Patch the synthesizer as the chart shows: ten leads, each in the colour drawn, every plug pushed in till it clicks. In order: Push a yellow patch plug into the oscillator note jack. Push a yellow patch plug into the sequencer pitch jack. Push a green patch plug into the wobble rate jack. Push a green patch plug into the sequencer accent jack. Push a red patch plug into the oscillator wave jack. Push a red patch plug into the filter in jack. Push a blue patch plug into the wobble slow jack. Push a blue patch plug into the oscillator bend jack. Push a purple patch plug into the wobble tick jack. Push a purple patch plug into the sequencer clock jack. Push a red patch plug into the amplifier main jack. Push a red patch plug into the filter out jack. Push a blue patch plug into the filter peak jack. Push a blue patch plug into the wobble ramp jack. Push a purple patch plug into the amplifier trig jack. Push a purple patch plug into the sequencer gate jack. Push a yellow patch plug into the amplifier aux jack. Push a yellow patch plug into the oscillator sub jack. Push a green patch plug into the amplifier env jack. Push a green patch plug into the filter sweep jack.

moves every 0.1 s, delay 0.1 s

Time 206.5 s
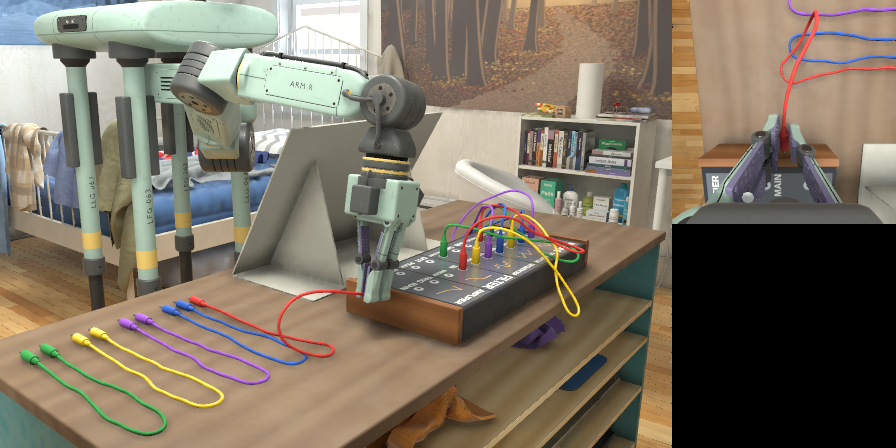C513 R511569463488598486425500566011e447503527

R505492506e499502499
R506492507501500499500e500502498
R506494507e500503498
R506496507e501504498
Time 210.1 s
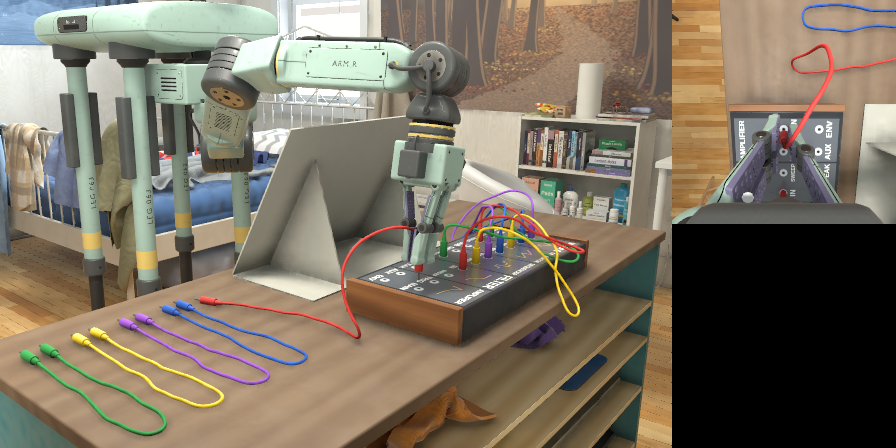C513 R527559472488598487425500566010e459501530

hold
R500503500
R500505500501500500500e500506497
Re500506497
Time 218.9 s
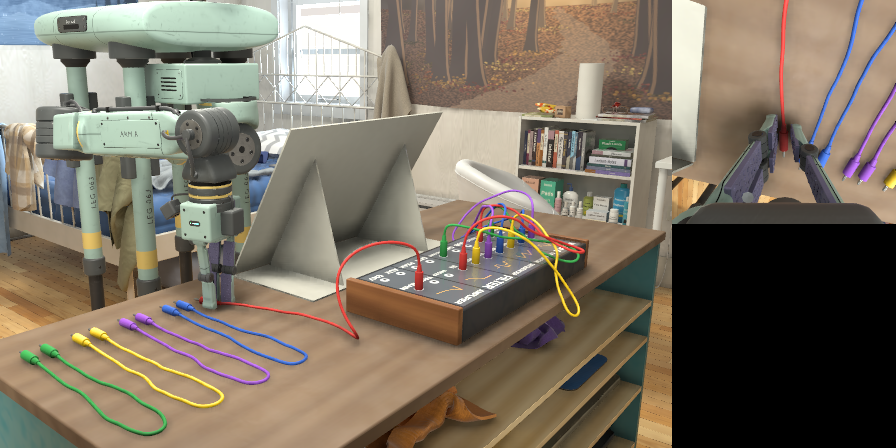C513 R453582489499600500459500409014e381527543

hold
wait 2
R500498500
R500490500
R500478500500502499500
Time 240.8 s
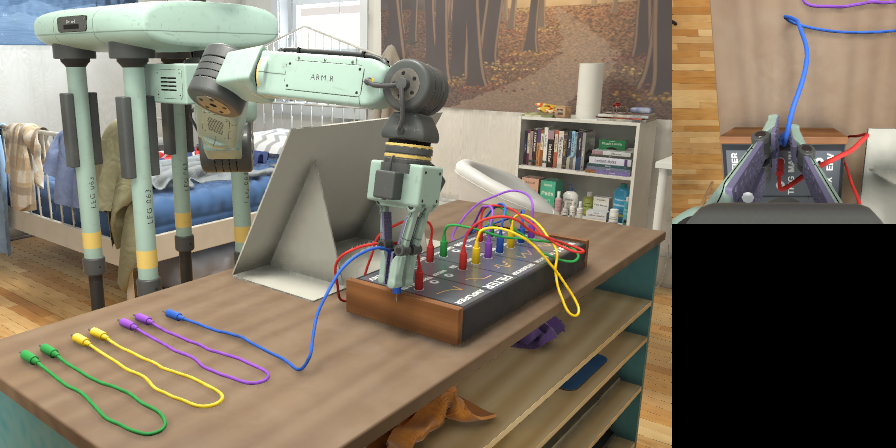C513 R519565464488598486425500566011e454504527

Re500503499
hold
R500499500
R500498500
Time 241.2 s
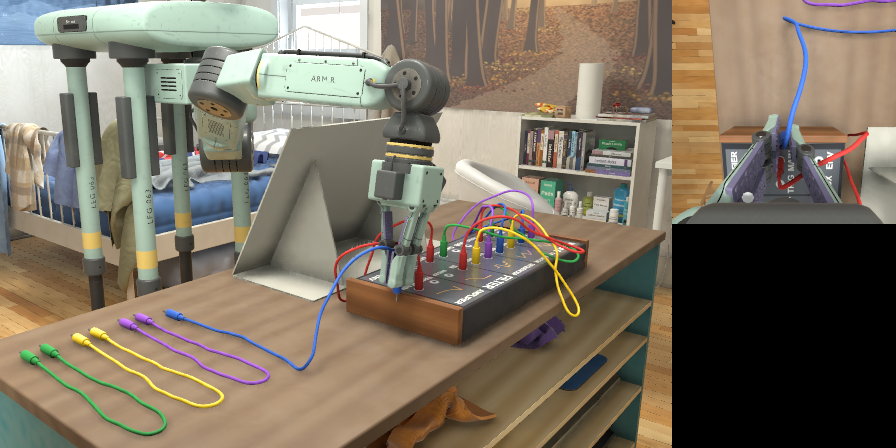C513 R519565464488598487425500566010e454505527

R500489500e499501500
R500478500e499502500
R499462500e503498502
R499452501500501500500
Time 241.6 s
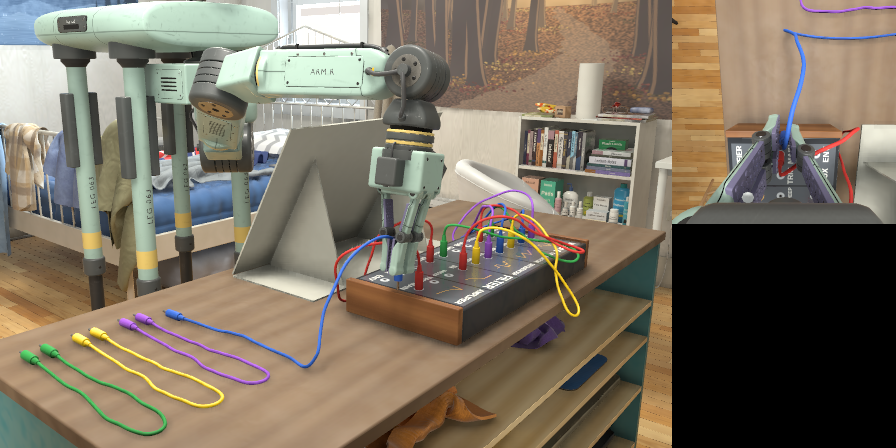C513 R519559465489599487425500566010e454505527

R504448513
R509453529
R515470546e492487506
R517490556e487498499
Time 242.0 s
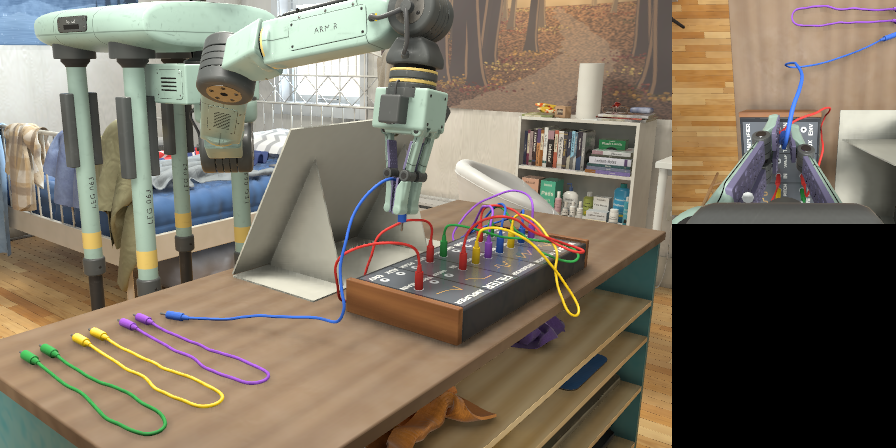C513 R521540472489599487425501566010e456499530

R518512557
R516528552
R512541535
R507549521e494515491
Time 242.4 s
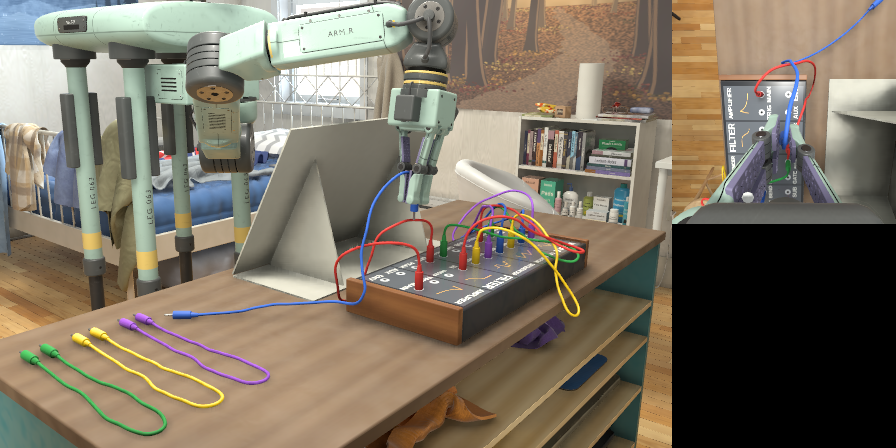C513 R528545494489598486425501566010e450499529

R503542507
R500529502
R500516501
hold
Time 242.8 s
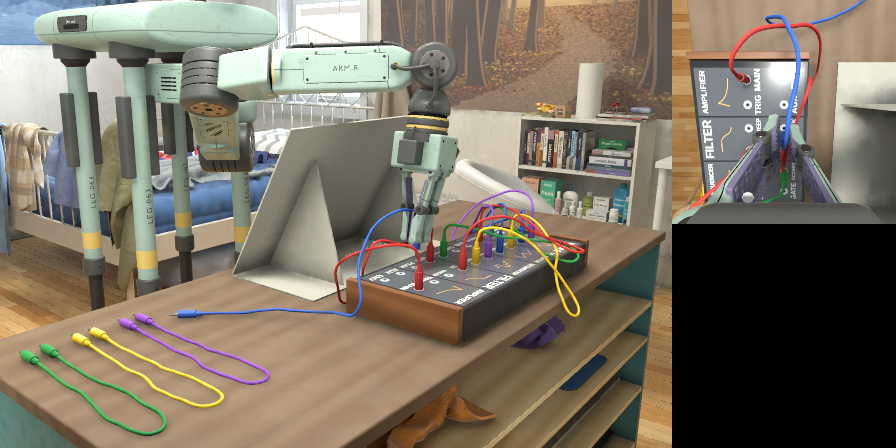C513 R529560497489599487425500566010e448505526

hold
hold
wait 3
R500502499
R500504499
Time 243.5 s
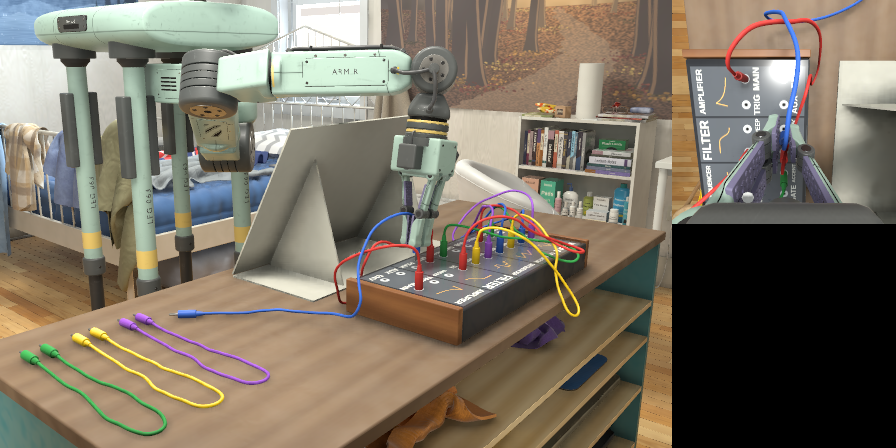C513 R529561497489599487425500566010e448505526

R499507499
R500507500
R500508500
R500508500
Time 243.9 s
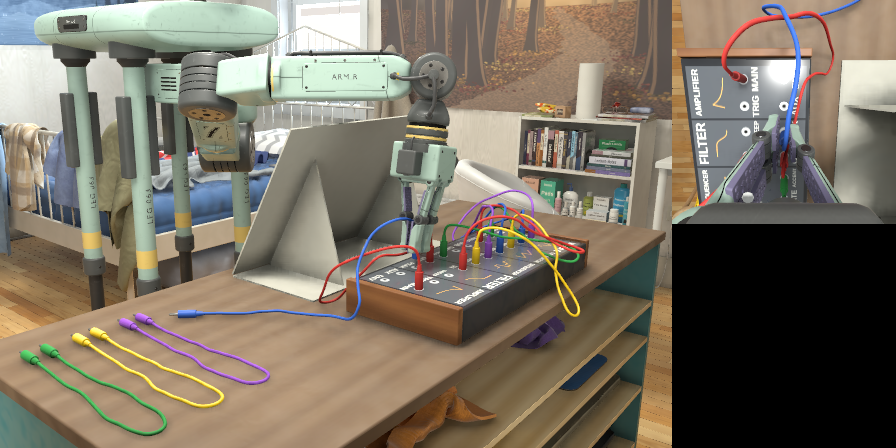C513 R529563497489599487425500566010e448506526

R500507500
R500508500
R500509500
R500507500
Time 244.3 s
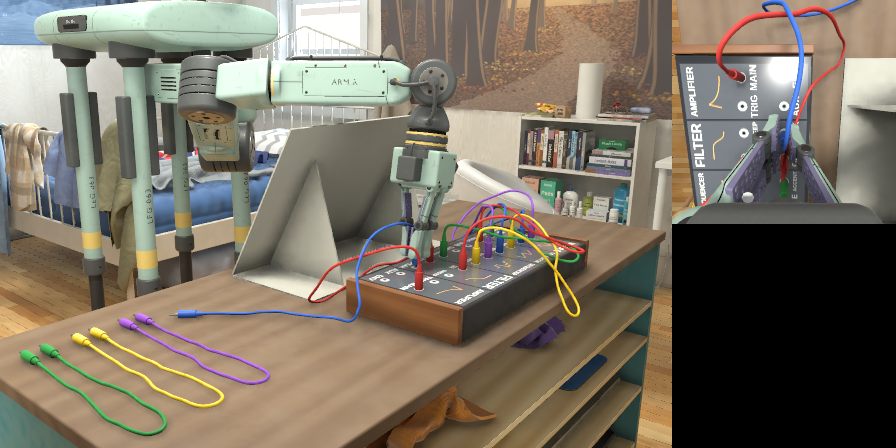C513 R529565497489599487425500566010e448508525

R500508500
R500510500
R500510500
R500511499
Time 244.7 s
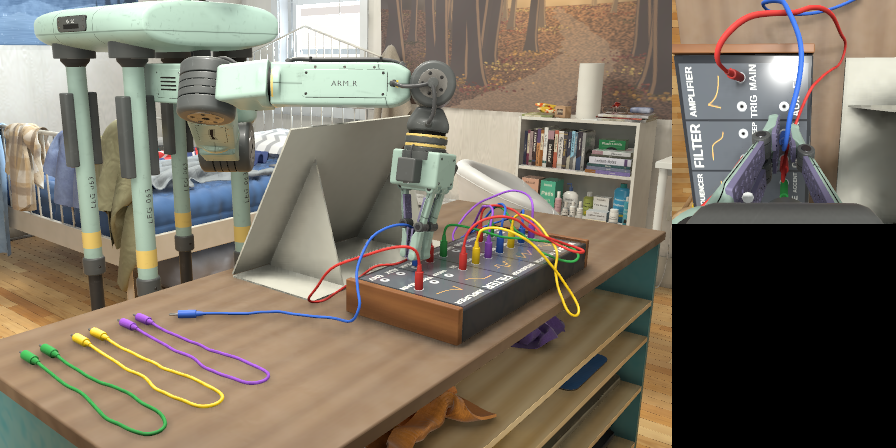C513 R529566497489599487425501566010e448508525

R500508500
R500509500
R500511500
hold
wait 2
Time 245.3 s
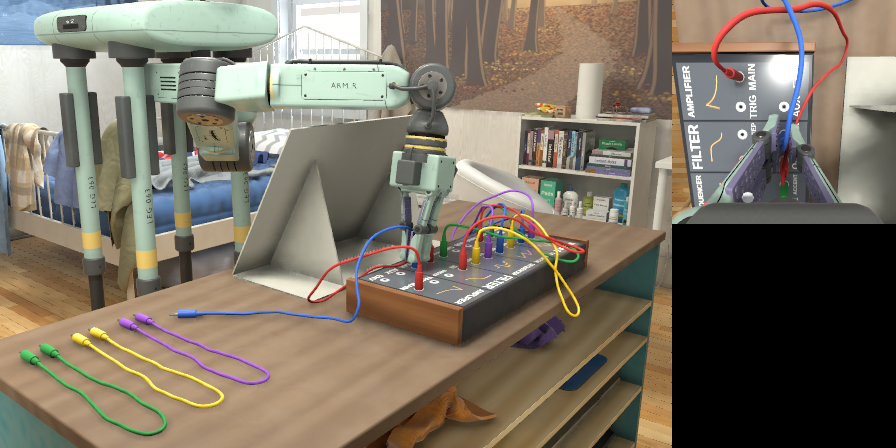C513 R529567497489599487425501566010e448509525

R501504499
R500506500500500501520
hold
hold
hold
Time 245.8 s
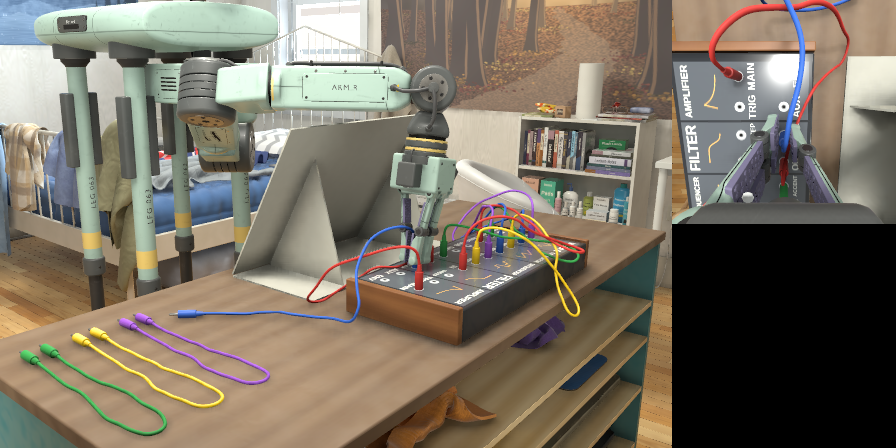C513 R529568497489598487425500566015e448509524

hold
hold
R501500500
R505493506
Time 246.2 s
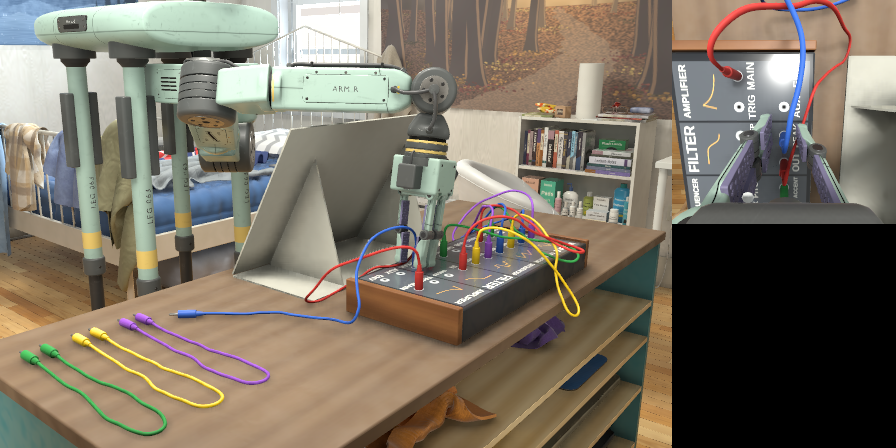C513 R529568497489598487425500566030e448509524

R510484511
R509466510
R504452504e507479510
R500443499e506475512
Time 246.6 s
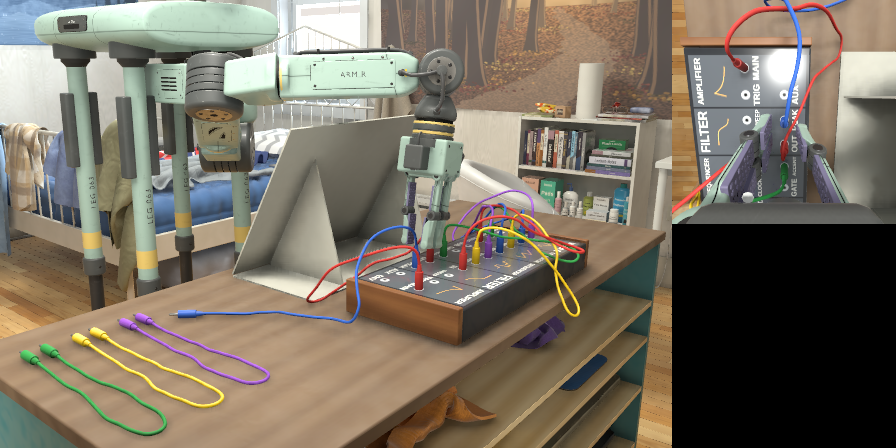C513 R532559500489598487425500566030e450507526

R498445496e506478512
R497457496e506483510
R498469497
R499484499
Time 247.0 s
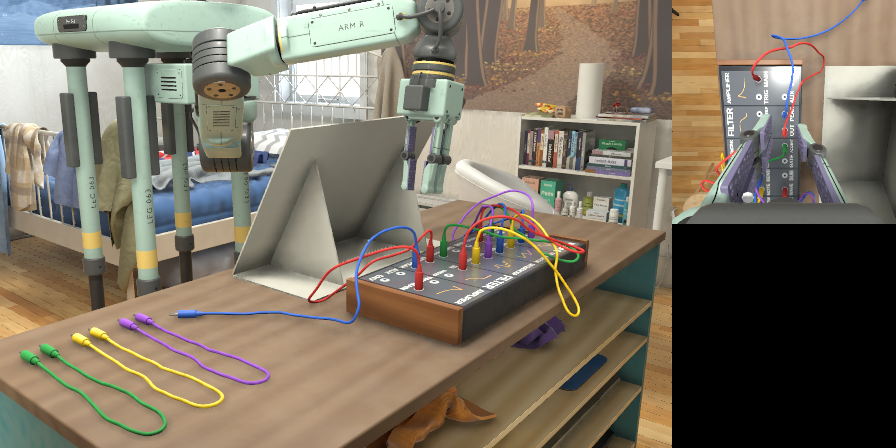C513 R531538499489599487425500566030e453498530

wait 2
R500500500500500500500
R500500500
hold
R500500500500499499500
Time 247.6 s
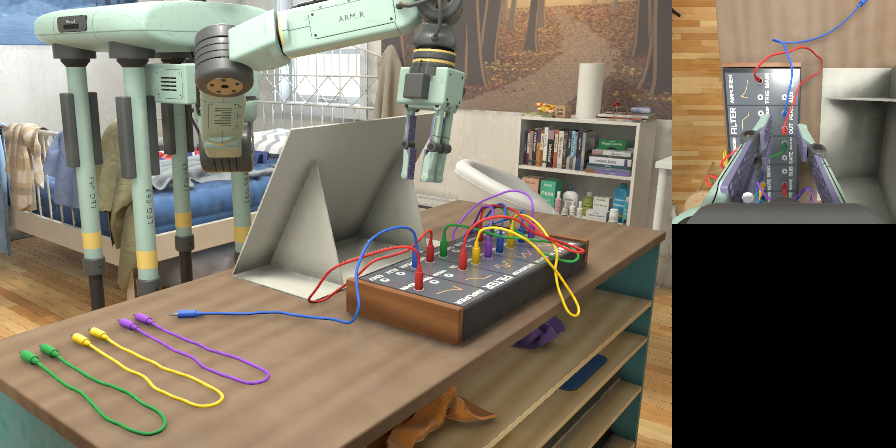C513 R531535499489599487425500566030e454496531

R500494500502496496500
R499487499504491491487
R494481494507483487500
R487479489507475486500
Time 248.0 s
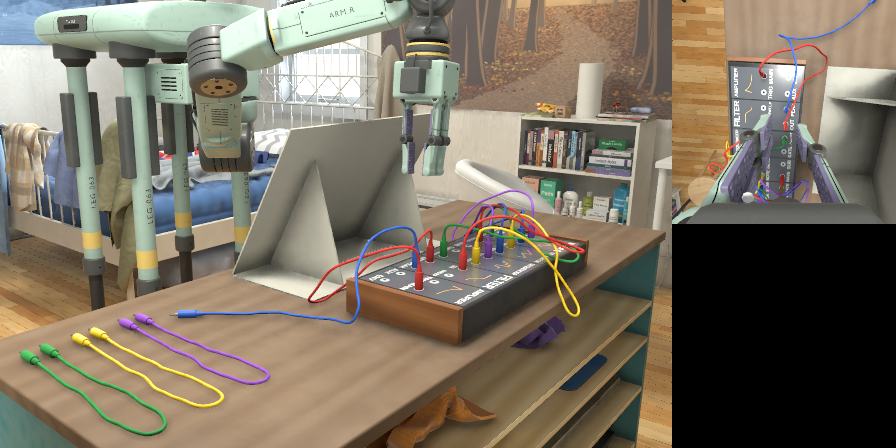C513 R531532499498599490420504559028e451496531

R473486477504468491500e470510493
R462495468499464498500e472509495
R453500461496461502500e474510496
R451501461495461503500e476510497
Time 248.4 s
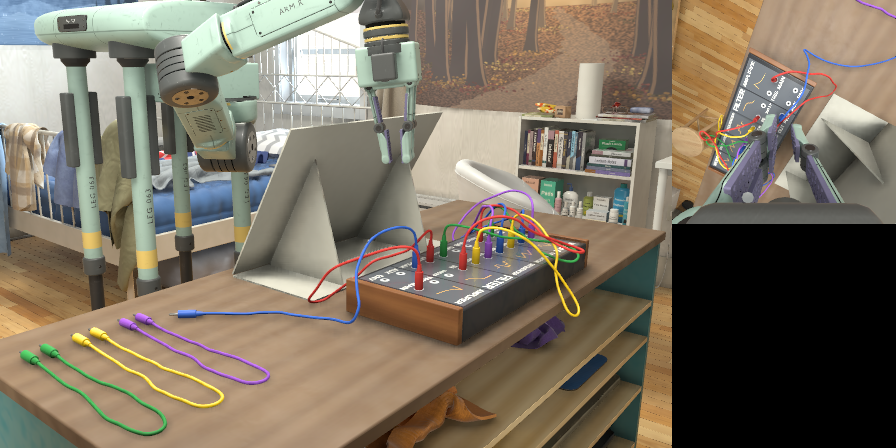C513 R519527488511599496402511518017e439500528

R451503463495462503500e476510498
R451505467495462503500e476510498
R451511473496460503500e473512499
R451515480497460504500e471513500
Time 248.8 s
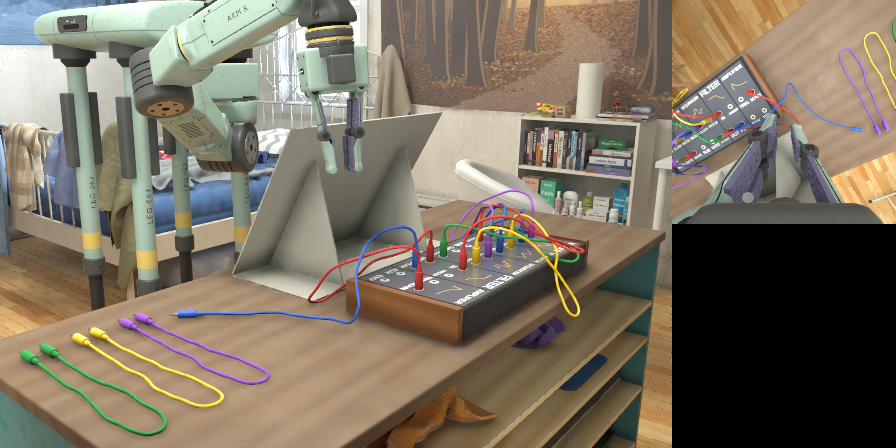C513 R499529474510599495407507464017e429505527

R451520488497460504500e466516501
R452524497498461504500e462518503
R450530504499460504500e456512510
R451534511500461505500e455510514
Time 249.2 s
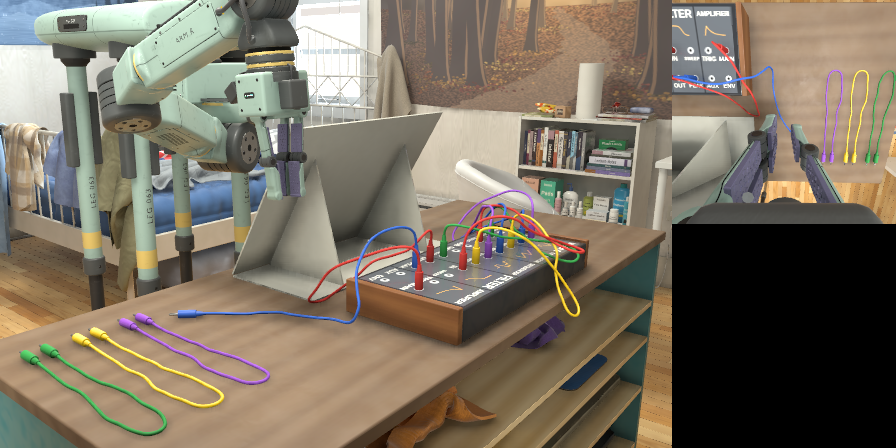C513 R478538470507600496441501420017e415511528

R452536515501462505500e456506519
R453539517502462505500e457509520
R460543515502468504500e464516516
R470545511501476503500e472523511
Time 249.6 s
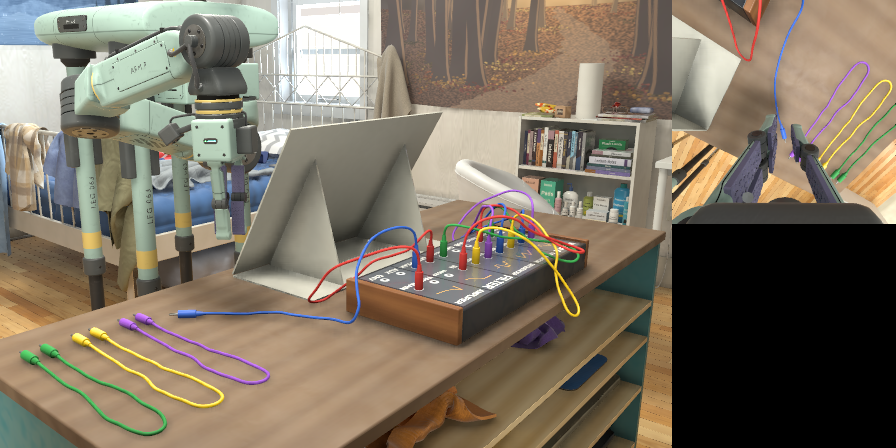C513 R459553476502600499490500401017e396515535

R483540506501486502500e483521506
R493529502
R499515501
R500506500500500500500
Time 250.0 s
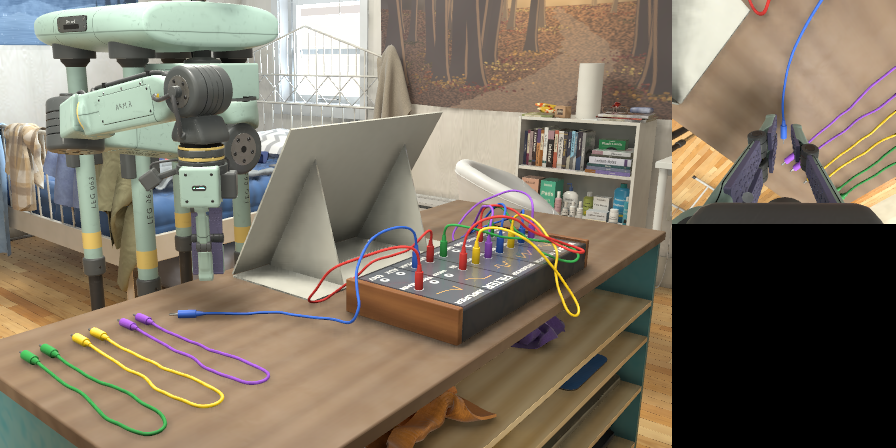C513 R453568479499600500507500400017e387523538

R500500500
hold
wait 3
R496507500
R492514500
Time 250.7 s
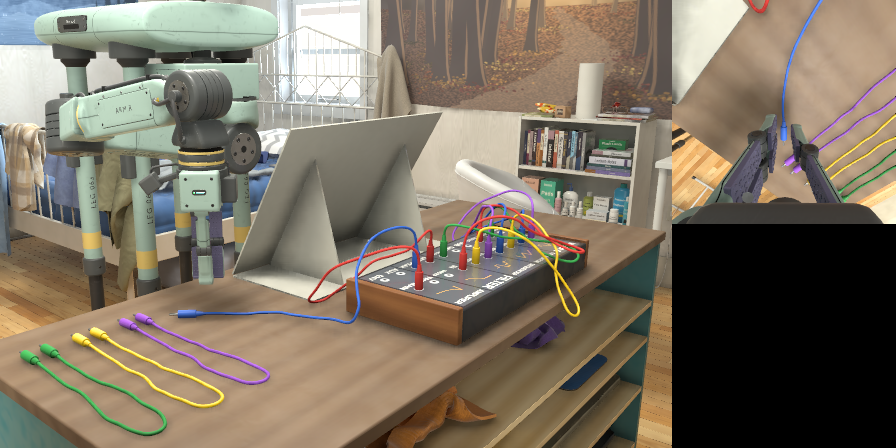C513 R453568479499600500507500400017e387524538

R489520500
R489523499
R492523499e493509504
R497521500
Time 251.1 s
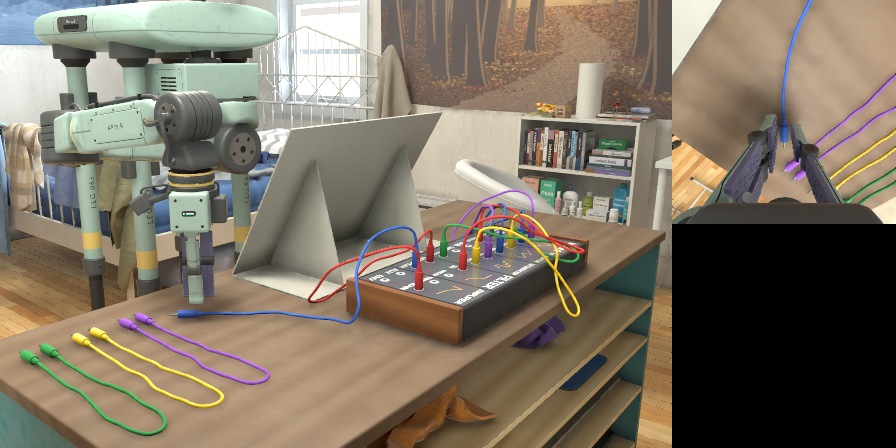C513 R448577478500600500507500400017e384528539

R499514500
R500508500500501500492
hold
R500501500
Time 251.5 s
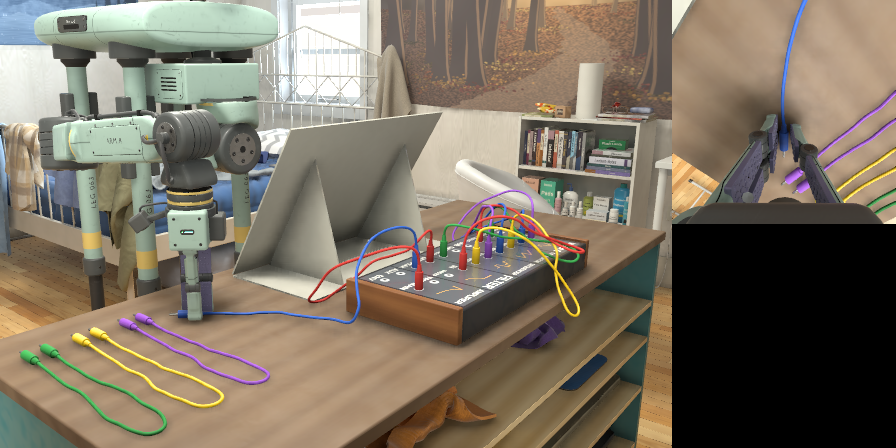C513 R448582478500600500506501400013e383531540

hold
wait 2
R500499500
R500490500
R500479500499502499500
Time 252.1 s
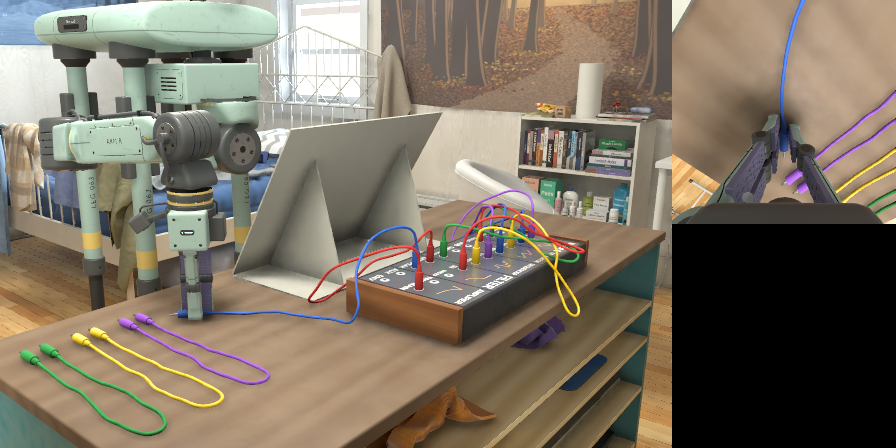C513 R448582478499600501506501400011e383531540

R500466500499511499500
R500459500500521498500e503478502
R502457500500529498500e504473503
R504457499499535498500e506472503
